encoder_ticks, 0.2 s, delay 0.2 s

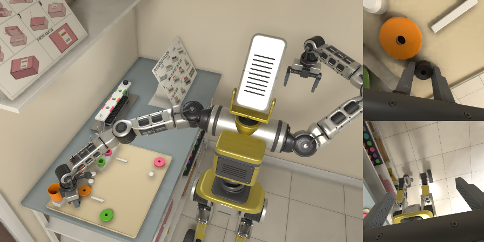R joints 144 40 -112 102 -48 97 -123, 366 -171 415, 0 0 -100, 0 -100 0, 110. L joints 115 117 85 33 -99 -71 165, -312 639 22, 0 0 -100, -73 -68 0, 30. Torso joints 429. Base. Camera -845 -34 1250, 68 23 -70, 34 -94 2
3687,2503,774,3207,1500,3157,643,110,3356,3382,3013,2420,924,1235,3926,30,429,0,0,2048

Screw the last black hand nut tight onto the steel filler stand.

3687,2504,774,3207,1500,3157,643,110,3272,3313,3007,2528,979,1158,3872,20,429,0,0,2048
